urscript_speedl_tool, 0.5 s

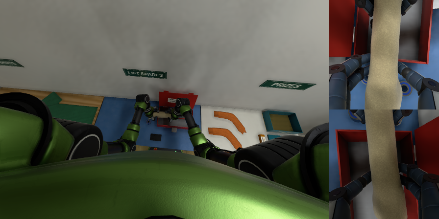R 39 897 324, -35 90 26, 10 -24 96, 37, tips 0 -26 145, 12 29 147, -12 27 147. L -70 896 334, 40 90 19, -10 24 -96, 36, tips 0 26 145, 12 -29 147, -12 -25 146. Base. Camera 1014, 0 92 39, 100 0 0

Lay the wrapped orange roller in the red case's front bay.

speedl(in_tool([0.000, 0.000, 0.000, 0.00, 0.00, 0.00]), a=5) # right
rq_move(209) # right
set_thumb([0.000, 0.000, 0.000]) # right
set_index([0.000, 0.000, 0.000]) # right
set_middle([0.000, 0.000, 0.000]) # right
speedl(in_tool([0.000, 0.000, 0.000, 0.00, 0.00, 0.00]), a=5) # left
rq_move(212) # left
set_thumb([0.000, 0.000, 0.000]) # left
set_index([0.000, 0.000, 0.000]) # left
set_middle([0.000, 0.000, 0.000]) # left
set_base([-0.003, -0.047, 0.000])
